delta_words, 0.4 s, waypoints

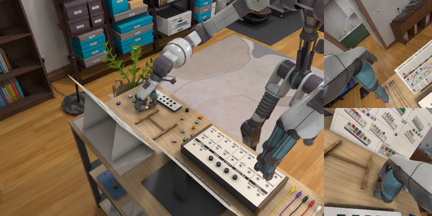R -91 936 1060, 0 100 -1, -87 0 -50, 8, tips 24 38 133, 26 78 135, 9 54 93. L 263 453 369, 0 100 0, 86 0 52, 119, tips 22 14 152, 30 -130 154, 6 -130 154. Base. Camera 936, -1 66 75, 100 1 0

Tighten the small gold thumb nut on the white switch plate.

R up 2 tipaway 0 close 3t500504500i501496501m500500500 L right 0 B500500500
